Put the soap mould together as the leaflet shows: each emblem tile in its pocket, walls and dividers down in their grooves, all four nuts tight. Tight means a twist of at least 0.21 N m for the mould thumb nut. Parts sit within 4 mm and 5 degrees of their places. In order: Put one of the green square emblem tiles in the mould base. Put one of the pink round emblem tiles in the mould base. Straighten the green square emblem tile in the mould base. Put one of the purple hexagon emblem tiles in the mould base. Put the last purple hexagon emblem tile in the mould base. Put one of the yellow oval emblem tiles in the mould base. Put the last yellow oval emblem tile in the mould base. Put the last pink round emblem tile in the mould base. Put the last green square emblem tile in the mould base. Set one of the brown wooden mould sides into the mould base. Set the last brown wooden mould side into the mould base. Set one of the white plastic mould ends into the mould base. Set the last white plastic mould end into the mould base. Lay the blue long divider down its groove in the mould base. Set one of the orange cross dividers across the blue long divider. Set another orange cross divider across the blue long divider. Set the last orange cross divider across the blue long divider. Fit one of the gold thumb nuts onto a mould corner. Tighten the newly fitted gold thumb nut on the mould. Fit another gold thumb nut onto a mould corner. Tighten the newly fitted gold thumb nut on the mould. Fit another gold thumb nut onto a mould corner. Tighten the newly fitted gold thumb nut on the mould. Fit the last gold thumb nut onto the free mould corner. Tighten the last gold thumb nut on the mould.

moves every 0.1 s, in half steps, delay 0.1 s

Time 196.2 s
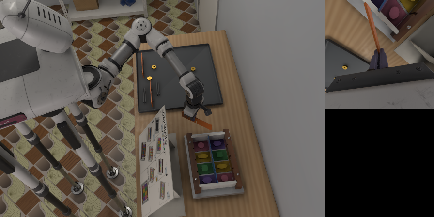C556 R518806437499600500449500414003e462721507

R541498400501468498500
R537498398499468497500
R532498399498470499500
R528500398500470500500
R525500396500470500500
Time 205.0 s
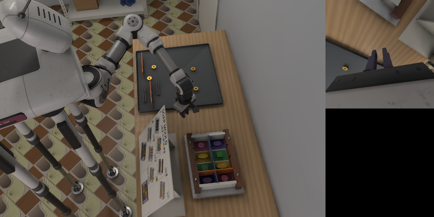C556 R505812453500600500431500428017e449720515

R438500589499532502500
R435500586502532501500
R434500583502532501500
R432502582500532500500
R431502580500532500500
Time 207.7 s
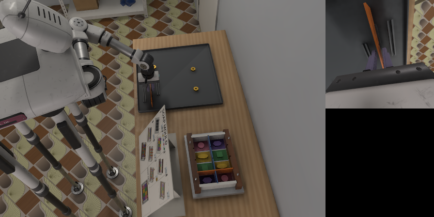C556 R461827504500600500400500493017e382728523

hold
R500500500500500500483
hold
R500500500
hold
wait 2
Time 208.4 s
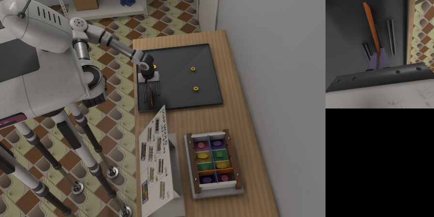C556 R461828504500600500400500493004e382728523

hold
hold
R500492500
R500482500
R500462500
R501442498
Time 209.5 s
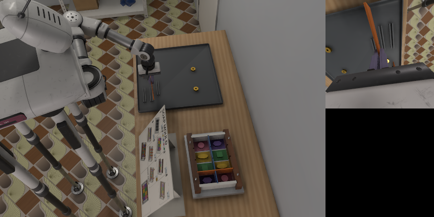C556 R465807501500600500401500486003e381716520

R574492439500468500500
R579498430500466500500
R580500426499464497500
R577500423499464497500
R574500420499464497500
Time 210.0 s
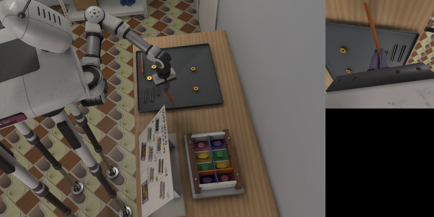C556 R485805483500600500410500457003e408714524

R572500419500464500500
R569500416500464500500
R566500413499464497500
R564500412499464497500
R560498411498462499500
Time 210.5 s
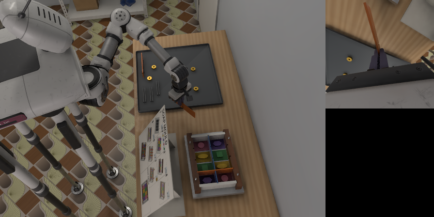C556 R503805461500600501429500429003e438715519

R557498407500462500500
R553500406501464498500
R551500405501464498500
R547498404499464497500
R544498401498464499500
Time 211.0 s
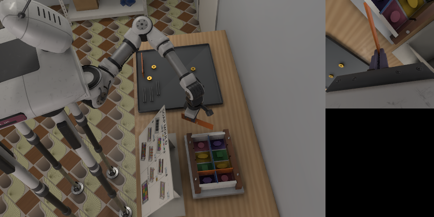C556 R518805436499600501458501409003e464716504

R541498400498464499500
R539500399500464500500
R534500402501466498500
R528500404499468497500
R523498415498470499500
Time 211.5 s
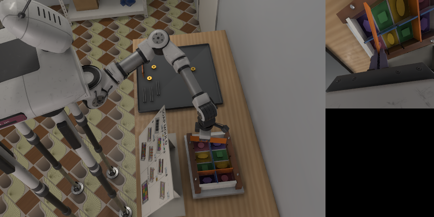C556 R528805409499600501489501401003e482718484

R518500428500474500500
R514508448501482498500
R510516465501488498500
R506520483498494499500
R503516492
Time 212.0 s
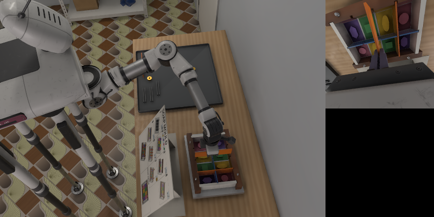C556 R532807394500600502507502400003e490721469

R499510496
hold
R500500500
hold
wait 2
R499504502501498504500
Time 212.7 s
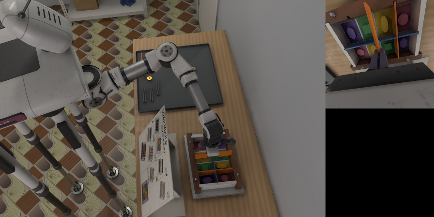C556 R532810393500600501508501400003e491722468

R499506502499500508500
R501508503499500508500
R502508501500500506500
R500508500
R500506500
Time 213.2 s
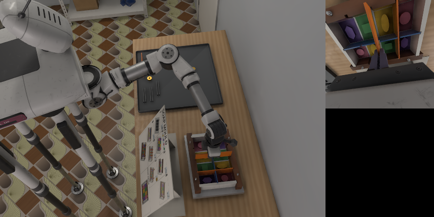C556 R532811394494600500508501400003e492725468

R502504501
R504504501
R502504501501500498500
R500504500501500496500
R498506499500500494500
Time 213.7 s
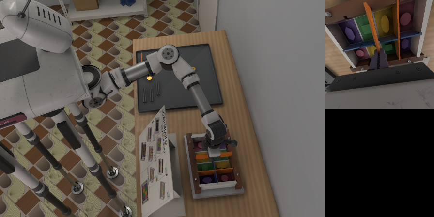C556 R533812394495600501508501400003e492725468

R498506499500500494500
R500506500
R500506500501500498500
R498506499
R497504501
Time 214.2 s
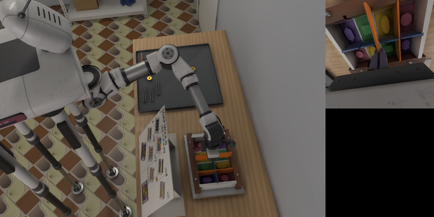C556 R532814394499600501508501400003e492725468

hold
hold
hold
R500506500
R500510500
R500512500
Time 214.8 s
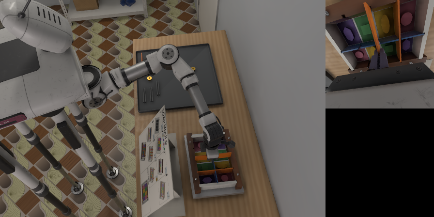C556 R532815394499600501508501400003e492725468

R500512500
R500512500
R500512500
R500512500
R500510500
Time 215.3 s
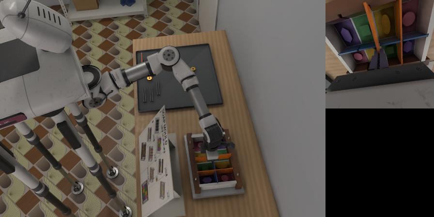C556 R532818394499600501508501400003e492727468

R500510500
R499512502
R499512502
R500512500
R502512501
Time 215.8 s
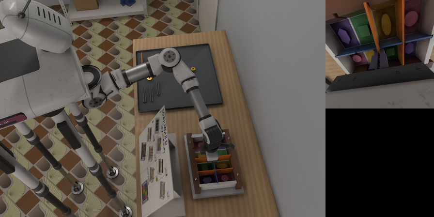C556 R532821394499600501508501400003e493729467

R500512500
R499510502
R499510502501500498500
hold
hold
R500500500500500500500
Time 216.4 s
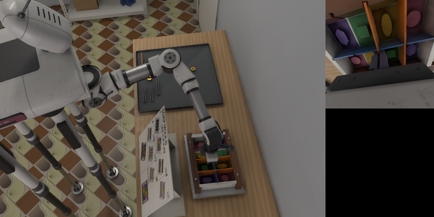C556 R532824394499600501508501400003e493730467

hold
hold
hold
R500500500500500500514
R500500500500500500510
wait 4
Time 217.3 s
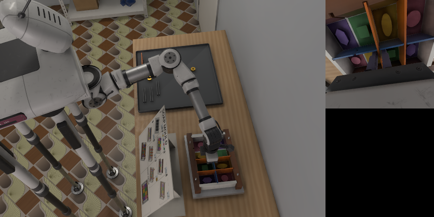C556 R532824394499600501508501400013e493730467

hold
R500496500
R499488502
R499468502
R499450502500500500504
R494450511500496500500
R485462525500492500500
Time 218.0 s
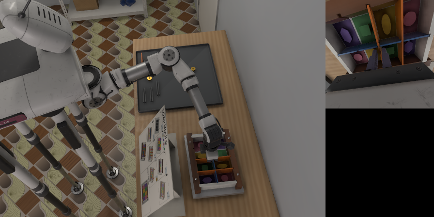C556 R532817394499600501508501400013e492727468

R476478547500488500500
R465492564500482500500
R458498581500476500500
R450500591502474501500
R448500596502474501500
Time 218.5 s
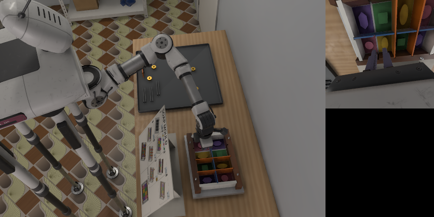C556 R525812408500600500522501402017e484719481

R446502596500472500500e434502587
R448502596500472500500e428510587
R448502596499472502500
R448500596499472502500e417500569
R446500596502472501500e410516573
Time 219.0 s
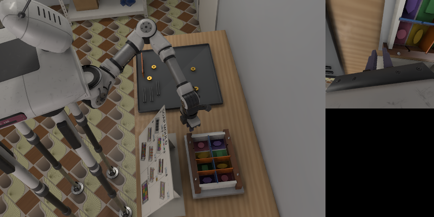C556 R512812431500600501544501410017e466717503

R447502598502472501500
R448502596500472500500
R448500596500472500500
R446500596502474501500e393502540
R446500596502474501500e388520538
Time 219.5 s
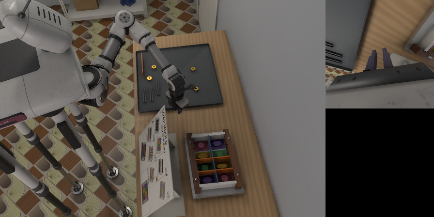C556 R496812459500600500568500427017e439716519

R448500596500472500500e387516527
R447500598499472502500
R446500598499472502500
R446502596500472500500
R448502596502472501500
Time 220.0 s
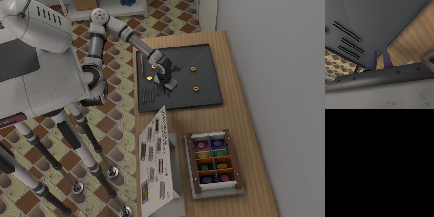C556 R482812485499600500584501446017e409718525

R448500596502472501500
R446498596500472500500
R446498596500472500500
R446500596502472501500
R448500596502472501500
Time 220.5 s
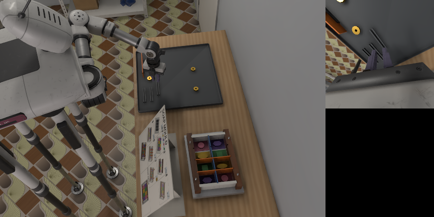C556 R468812511500600500595500470017e386716521

R448500596500474500500
R449500595501474498500
R450502591501474498500
R456506580500476500500
R462516567502480501500
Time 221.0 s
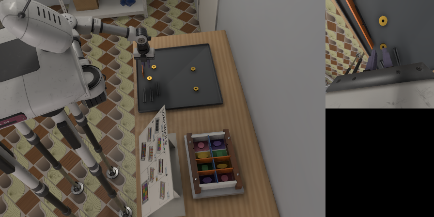C556 R454812536500600500600500495017e373717517

R472530550502486501500e490526503
R480538535500490500500
R488534521500494500500
R495522509
R499510502
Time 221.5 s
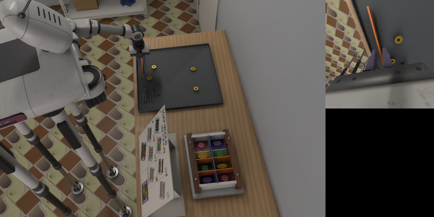C556 R448820549500600500600500507017e371724518

hold
hold
R500500500
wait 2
R498508499500498500500
R498518499
R500528500
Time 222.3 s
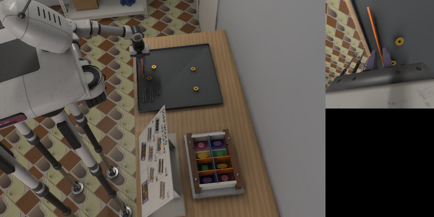C556 R447821549500600500600500508017e371724518

R500530500
R500522500
R500512500
R500506500
hold
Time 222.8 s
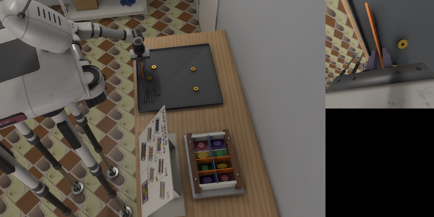C556 R447827549500600500600500508017e372728519

R500500500
R500500500500500500483
hold
hold
hold
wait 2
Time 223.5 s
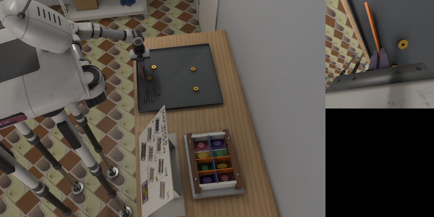C556 R447828549500600500600500508003e372728519

hold
hold
R500492500
R501480498
R504458495500502500500
R506438489500504500500
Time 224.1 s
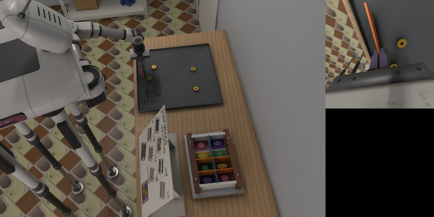C556 R447825549500600500600500508003e372727519

R515424474500508500500
R526422456499514502500
R540438433499522502500
R549460417500526500500e513494505
R556482409500528500500e518522517
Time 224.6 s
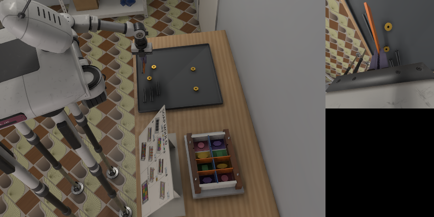C556 R454807537500600501600500495003e372715516

R558494405498530499500e533520520
R558500404497532501500e550506521
R558500404500530500500
R558500404500530500500
R558500404500530500500
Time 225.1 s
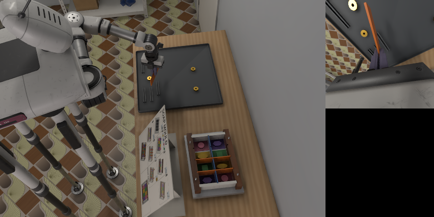C556 R469805512500600501595501467003e382718521

R560500404500532500500
R560500404498532499500
R559500402498530499500
R557500401500530500500
R558500404500530500500
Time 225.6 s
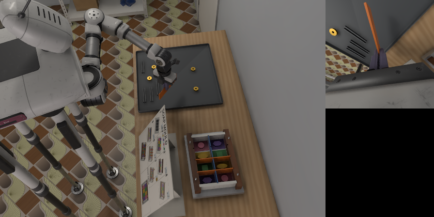C556 R485805485499600501581501442003e406718525

R558500404498530499500
R558500404498530499500e606518486
R558500404500532500500
R556500403500532500500
R556500403500530500500
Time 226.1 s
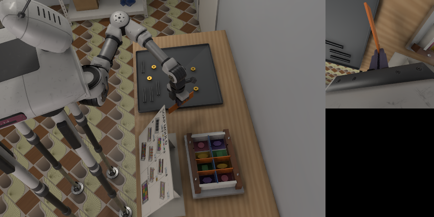C556 R501805460499600501561501421003e436721521

R558498404498530499500
R558498404498530499500
R558500404500530500500
R556500405500530500500
R555500407499530497500
